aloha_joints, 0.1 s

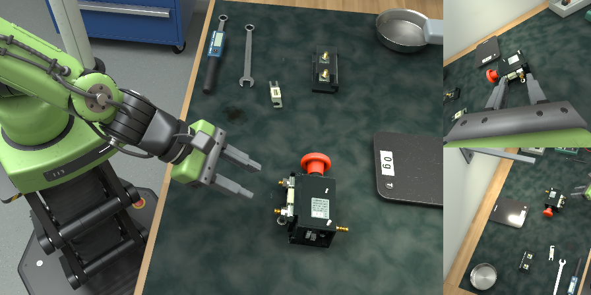R joints 26 34 56 129 1 -20 162, 448 219 1045, 59 57 -57, 57 -79 -21, 40. Torso joints 224. Camera 739 -54 1672, -47 36 -80, 60 80 0
[0.461, 0.597, 0.983, 2.245, 0.026, -0.348, 2.823, 0.43, 0.224]

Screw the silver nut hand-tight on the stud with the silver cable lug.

done
